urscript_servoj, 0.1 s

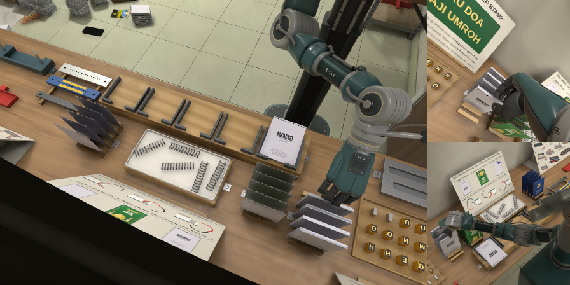R joints 42 -1 -43 74 4 -81 39, 630 76 199, -4 -3 -100, 100 4 -5, 14, tips 15 32 124, 21 61 125, 4 61 125, -12 62 121, -27 64 109. Torso joints 865. Base. Camera 949 -110 817, -46 -18 -87, -38 93 1
servoj([0.7395, -0.0226, -0.7445, 1.2993, 0.0751, -1.4164, 0.6735])
rq_move(219)
set_thumb([0.015, 0.032, 0.124])
set_index([0.021, 0.061, 0.125])
set_middle([0.004, 0.061, 0.125])
set_ring([-0.012, 0.062, 0.121])
set_little([-0.027, 0.064, 0.109])
set_torso([0.865])
set_base([0.000, 0.000, 0.0000])

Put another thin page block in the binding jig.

servoj([0.7699, -0.0192, -0.7695, 1.2315, 0.1010, -1.3516, 0.7404])
set_thumb([0.015, 0.033, 0.124])
